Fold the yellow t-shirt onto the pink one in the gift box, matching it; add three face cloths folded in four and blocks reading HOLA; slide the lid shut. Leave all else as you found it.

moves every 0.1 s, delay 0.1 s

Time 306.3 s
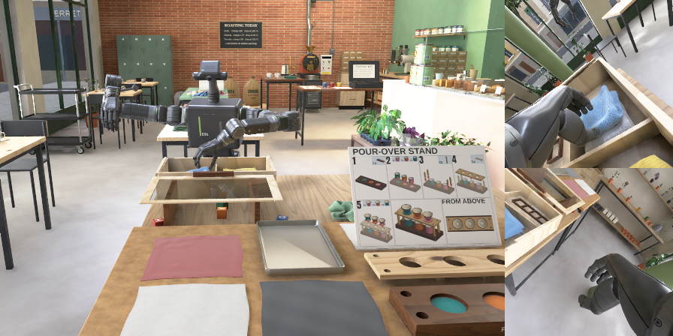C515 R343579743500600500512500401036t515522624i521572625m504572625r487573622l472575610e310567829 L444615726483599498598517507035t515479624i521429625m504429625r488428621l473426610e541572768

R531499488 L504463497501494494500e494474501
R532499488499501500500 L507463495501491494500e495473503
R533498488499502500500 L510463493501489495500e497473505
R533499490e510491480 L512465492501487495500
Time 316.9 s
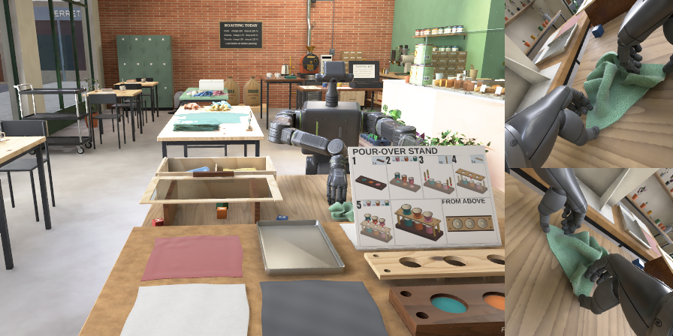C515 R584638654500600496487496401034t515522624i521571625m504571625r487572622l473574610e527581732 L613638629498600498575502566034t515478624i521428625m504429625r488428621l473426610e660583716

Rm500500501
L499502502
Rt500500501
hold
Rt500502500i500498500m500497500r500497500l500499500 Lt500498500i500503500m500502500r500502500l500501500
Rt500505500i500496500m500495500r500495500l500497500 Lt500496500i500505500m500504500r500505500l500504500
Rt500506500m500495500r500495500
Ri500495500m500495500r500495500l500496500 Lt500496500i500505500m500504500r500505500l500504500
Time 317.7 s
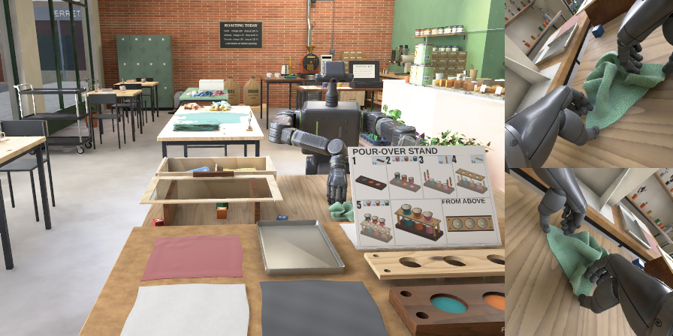C515 R584638654500600496487496401029t515524625i521569625m504568625r487569622l473572610e527581732 L613638629498600498575503566030t515476624i521431625m504431625r488431621l472428610e659583716

Rt500505500i500495500m500495500r500495500l500495500 L500503502t500496500i500505500m500504500r500505500l500505500
Rt500505500m500495500r500495500l500495500 Lt500496500i500505500m500504500r500505500l500505500
R499502502t500505500i500495500m500495500r500495500l500494500 Lt500496500i500505500m500504500r500505500l500506500
Rt500505500i500495500m500495500r500495500l500494500 Lt500496500i500506500m500504500r500505500l500506500
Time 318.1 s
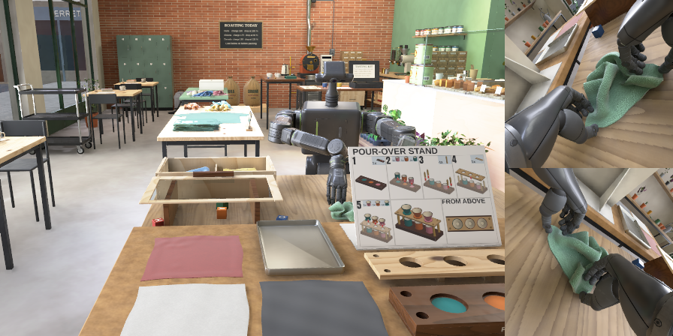C515 R584638654500600496487496401017t515530625i521564625m504562625r487562622l473566610e527581732 L613638629498600498575503566020t515472624i521436626m504436625r488438621l472435610e659584716

Rt500505500i500495500m500495500r500495500l500494500 Lt500496500i500506500m500504500r500505500l500506500
R500502501t500505500i500495500m500495500r500495500l500494500 Lt500496500i500506499m500504500r500505500l500506499
Rt500506500i500494500m500495500r500495500l500494500 L501503502t500495500i500507499m500504500r500505500l500506499
Rt500506500i500494500m500495500r500495500l500494499 Lt500495500i500506500m500504500r500505500l500506500
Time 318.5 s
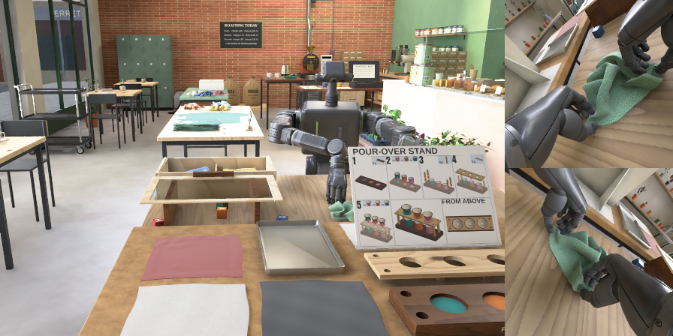C515 R584638654500600496487496401008t515534625i521559626m504557626r487556622l472558610e527581732 L613638629498600498575503566011t515468624i521442625m504441625r488444622l472442609e659584716

Rt500507499i500493499m500494499r500495500l500494499 Lt500495500m500504500r500505500l500505500
Rt500503499i500492499m500494500r500494500l500494500 Lt500494500i500506500m500504500r500505500l500505500
Ri500491499m500494500r500494500l500495500 Lt500494500i500507499m500505500r500505500l501506500
Ri500497499m500493499 L500503502500501499500t500493499i500508498m500505500r500505500
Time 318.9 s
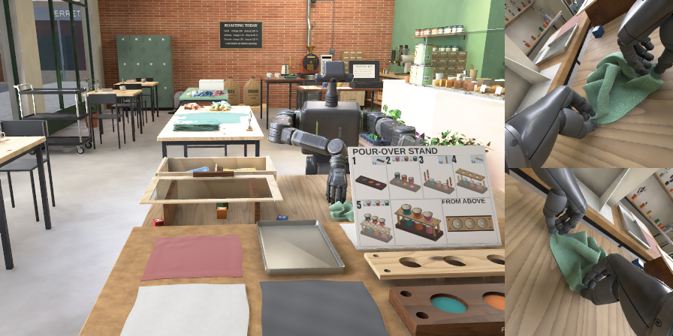C515 R584637654500600496487496401005t515534626i522555627m504553627r487549622l472551609e527581732 L613637629498600498575503566004t515465625i521446627m504445626r488450622l472449609e659583716

Rt502522493i499489495m501495496 Lt500496499i500503499m500506500
Rt504538484i498483492m501491494 Lm500506499
Rt507548473i498478487m501488492 L501503502m500507499
R499502501i498484490 Lt502479493i499511496m500505497
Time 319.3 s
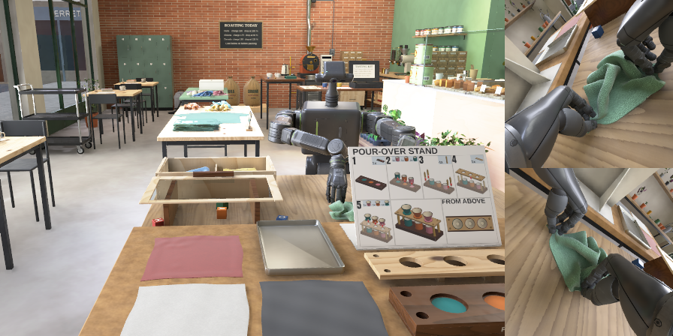C515 R584638654500600496487496401000t514539625i520544623m504553626r487547622l472549609e527581732 L613637629498600498576503565003t515465626i521447626m504448626r488453622l473452609e659583716

Lt504464484i498519492m501509495
L501503502t506454474i497526487m501512492
Rt507543475m500485493
Lt507464477
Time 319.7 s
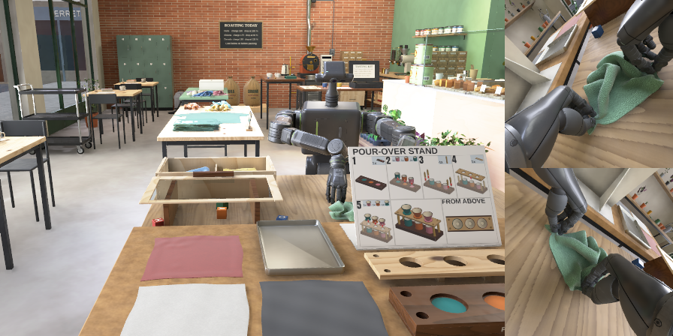C515 R584638654500600496487496401000t514540624i521546623m505553626r487547622l472549609e527581732 L613638628498600498576503565000t514450621i522449626m503453624r488453622l473452609e659584716

Lt507473482m502507496
R499503502
Ri497482490 Lm503508496
Li496523488
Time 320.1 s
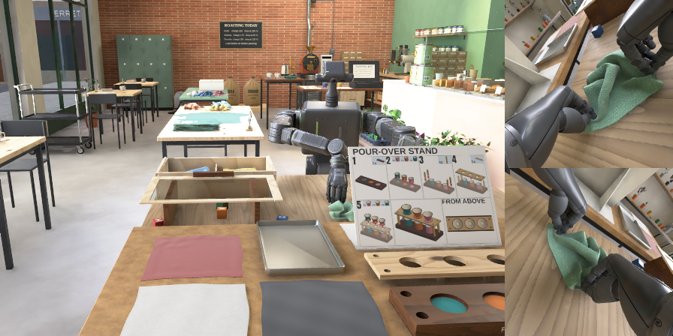C515 R584637654500600496487496401000t513543623i521547624m500554626r487547622l472549609e527581732 L613638629498600498576503565000t514445619i522451625m503453624r488453622l473452609e659584716

Ri497481490
R499503501m505484492 Lm499509495
Rt508539476
Ri497480489
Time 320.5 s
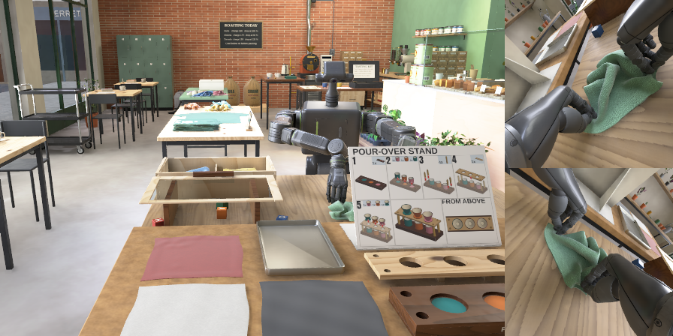C515 R584637654500600496487496401000t513544623i521547624m500554627r487547622l472549609e527581732 L613638629498600498576503565000t515445619i523451625m505453624r488453622l473452609e659584716

R498502501 Lt505473482
hold
Rm505483492
R499503501 Lm500509495
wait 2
Lt505473482
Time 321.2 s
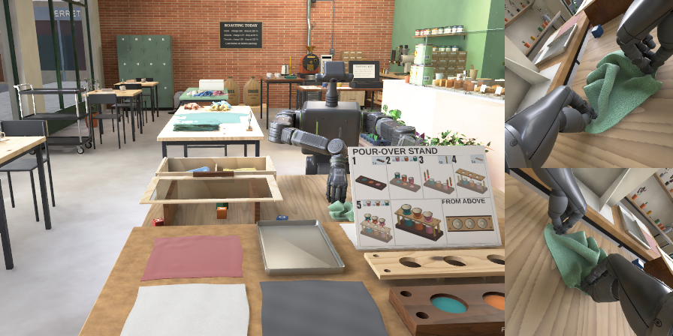C515 R584637654500600496487496401000t513544623i521547624m501554627r487547622l472549609e527581732 L613638629498600498576502565000t516446620i523451625m506453624r488453622l473452609e659584716

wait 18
R498499501 L500498502
R498495501 L500494502500499500500
R497490501500499500500 L501488503
R496484501i497479489 L502482503
R495480501499499500500t508537477 L503478505499498501500
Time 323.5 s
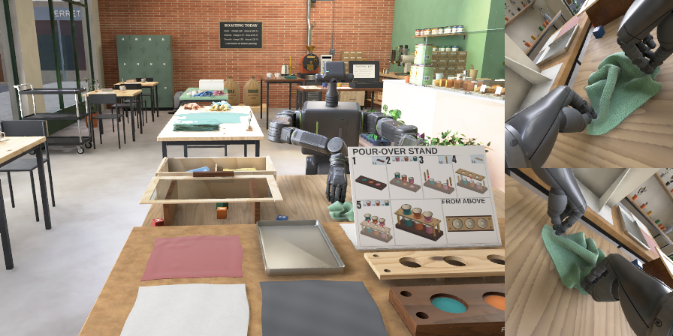C515 R583633654499600496488496401000t512550622i521547624m500555628r487547622l472549609e526579733 L614633629498600498575503566000t516446620i523451625m506453624r488453622l473452609e662581716

R495478500499499500500m505482490 L503477505
R495479499499498500500 L504478505499497501500
R495479499499498500500 L503479504499497501500
R494479499499498500500 L503479505499497501500t501500500i497505497m498499500r500496500l500496500
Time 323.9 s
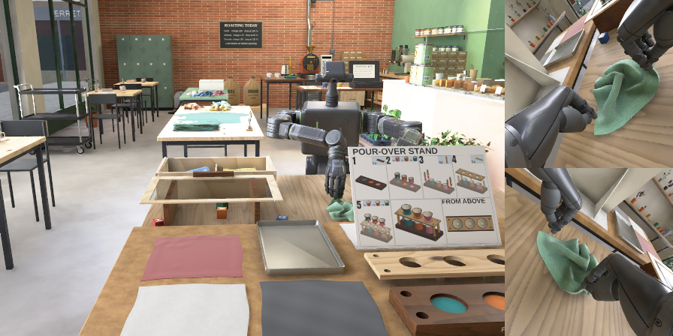C515 R582626653499600495490495401000t512550622i521547625m501555628r487547622l472549609e524575733 L616626630497600497573504569000t516446620i523451625m506453624r488453622l473452609e667577718

R494479499499498500500t508535479i497479489m504481490 L502479506499497501500t499503500i498503498m497498501
R493479499498498500500 L504478506499497502500t500498498i499506498m498500501
R492479498498498500500i497478488 L504479506498496502500t500499498m499501501e512487504
R492480498498498500500m502479489 L504479506498496502500t499507501i500501500m499498502
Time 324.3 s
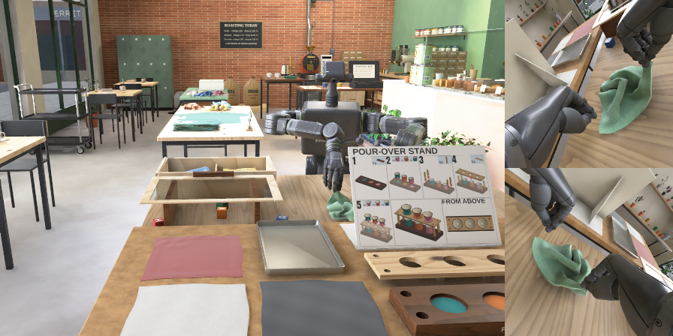C515 R579618652499600493493493400000t513550623i521547625m504556629r487547622l472549609e522571734 L617617632495600494569508572000t514447619i524451625m503453625r488450622l473448609e673572719

R491480497498498500500t508535477 L503480507498496501500t498510502i500499500m499497502
R491480497497497500500 L504480508498495502500
R491480497496497500500 L504480508498495502500t498507502
R491480497496497500500 L505480508498494502500t498506501i501498501
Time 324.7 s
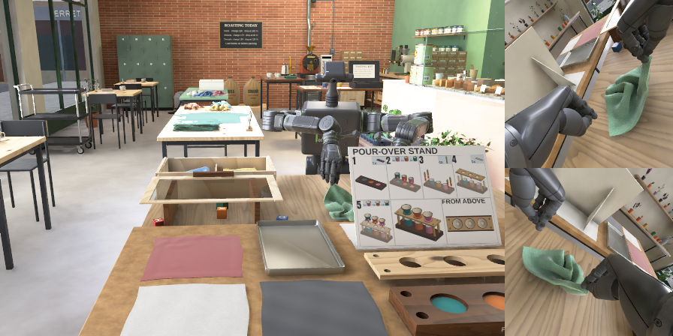C515 R576610650499599489497489401000t512550622i521546624m503556629r487547622l472549609e519568735 L619610634492599491564512576000t514449619i523452625m503454625r488450622l473448609e679567722

R491480496496497500500 L505480508497494502500t498506501i502497501
R491482496497497500500 L504482509497494502500t497507501
R492485497497498500500 L503484508497495502500
R493488498497499499500 L502488506498496501500e505489505
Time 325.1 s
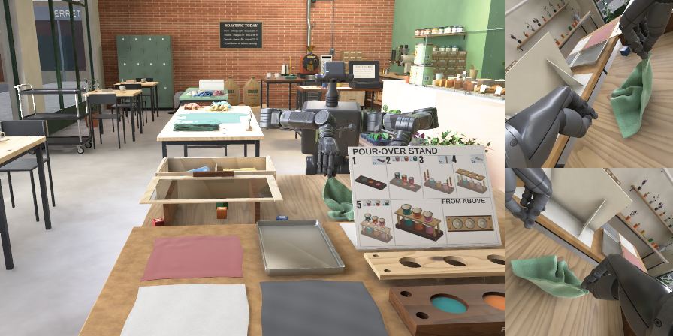C515 R573604648500599485500485401000t512551622i521546624m503556629r487547622l472549609e516566736 L620604636491599487558516580000t514450617i524452625m503454625r488450622l473448609e685563725

R495491499498499499500 L502492505499497501500t496507501i502496501e504493504
R497495500499499500500 L500494503
hold
hold
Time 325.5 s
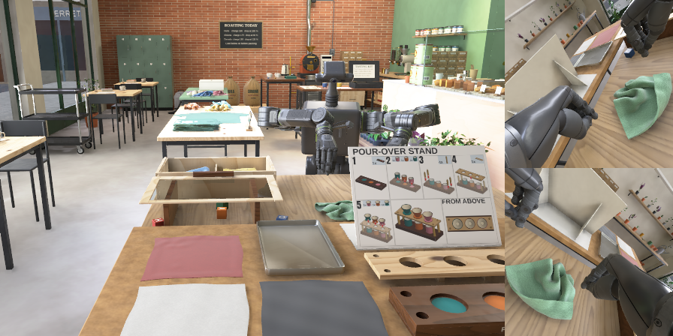C515 R572602648500599483501483401000t512552622i521546624m503553628r487547622l472549609e515565737 L621602637490599486555517581000t514451617i524453625m503454625r488450622l473448609e686561727

Rt503492502i500504501m501497497r500504500l500503500
hold
hold
Rt506517492i499490495m501491494
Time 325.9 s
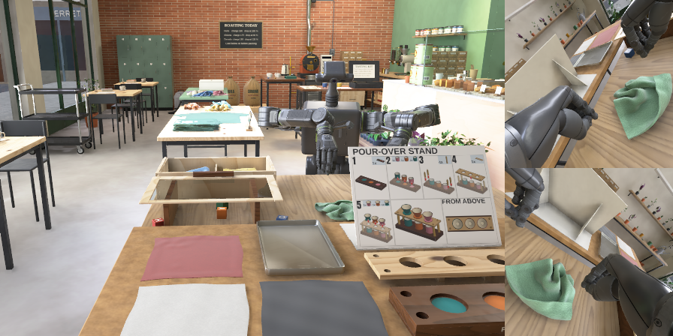C515 R572602648500599483501483401000t511548622i521549625m503554627r487550622l472552609e515565737 L621602637490599486555517581000t514451617i524453625m503454625r488450622l473448609e686561727

Rt506521490i499488495m501490495
R499499501t505514493i499492497m501492496
Rt503503498i499499500m501494497
Rt501494502i498504502m501497499
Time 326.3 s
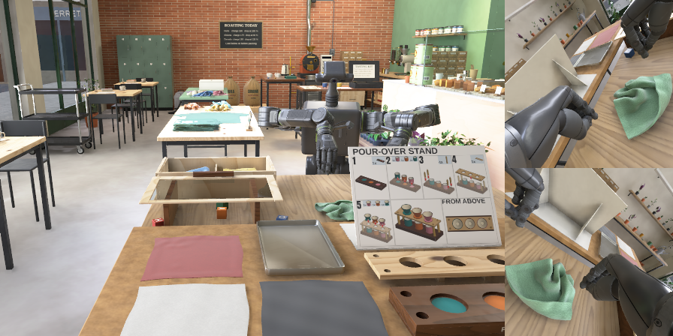C515 R572602648500599483501483401000t513550621i522547624m503554627r487551622l472552609e515565737 L621602637490599486555517581000t514451617i524453625m503454625r488450622l473448609e686561727

Rt501494501i500503501
Rt501494502i501503501
Rt501495501i501503501
Rt501497501
Rm500498499
Ri501503501
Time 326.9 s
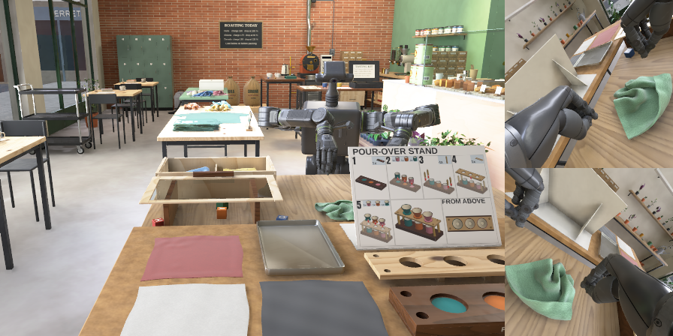C515 R572602648500599483501483401000t512548621i523547625m503553627r487551622l472552609e515565737 L621602637490599486555517581000t514451617i524453625m503454625r488450622l473448609e686561727

Rt500497500
Ri502503501
Lm500496501
R498500502t500496501i502505501m500499499r500501500l500502500 L498500502500499500500t496507502i502492502m500495501r500498500l499498500
R496502503501499500500t499487502i502512503m499508500r500509501l499509501 L495503503501496499500t496516504i503487503m499488503r499491501l499493501
R494506505502498500500t499475503i502525504m500518501r500521501l499518501 L491507505502493498500t496527504i502475505m498478504r500486501l499482501
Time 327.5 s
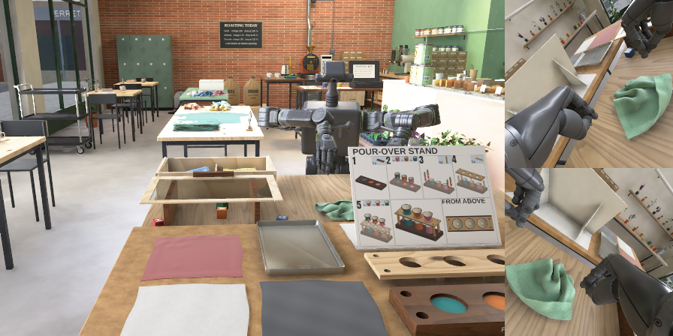C515 R572603648500599483502483401000t512546621i523547625m503554626r487553622l472555609e515565737 L621603637491599486554517583000t514451616i524451625m503452624r488447622l472445610e685561726

R491511506504497500500t500470502i502529503m500521500r500523500l500520500 L486512506503490497500t496532503i503471504m498477503r500483500l500480500
R489515507505496500500m501514499 L483516507504488497500t499522501i500479502m500482500l501487499
R489517507505496500500t501490500i499514499m501509499l501510499 L482520507504487498500t501510501i499488500m502490498r500490499l501492499
R490519507505496500500t502497500i498506498m501504499 L484521507504487498500t502503502r500493500l501495499
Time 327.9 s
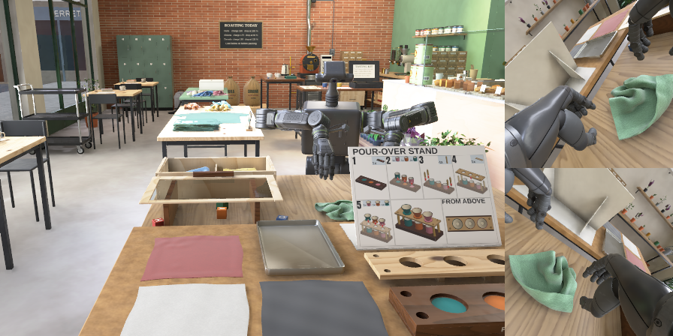C515 R568609650500599489506489401042t512517623i525576628m503574626r487575622l472575609e511568738 L615609639496599490541511591040t511482620i525427629m502427626r487430622l472427609e680558725

R491520507505496500500t502500501i498501498l501503500 L485522507504488498500t502500502i498493499r500495500l500496500e481497495
R493521507504497500500i498498499 L487521506503490499500i498495499e481498494
R494521506503498500500t501501501i499499499 L489522505503492499500t502499501i498496498
R495522505502499500500m500499500 L491522504502493499500
